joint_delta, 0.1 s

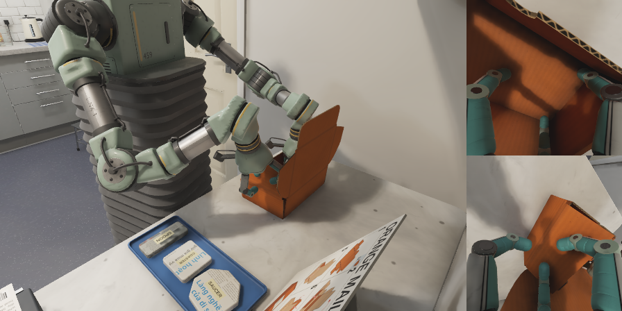R joints 34 19 -33 102 92 -122 11, 491 -81 95, 10 38 -92, 24 89 39, 43, tips 0 -30 133, 26 14 133, -26 15 133. L joints 50 16 -60 74 85 -113 38, 533 100 17, 1 0 -100, -70 72 -1, 118, tips 0 67 147, 58 -33 146, -58 -33 147. Torso joints 396. Base. Camera 727 -672 538, -42 76 -49, 88 48 -1

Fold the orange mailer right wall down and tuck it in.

R544454435446481454561501t500501500i500501501m500500501 L492499499495489511490498t500496501i500504501m497499499 B500500500
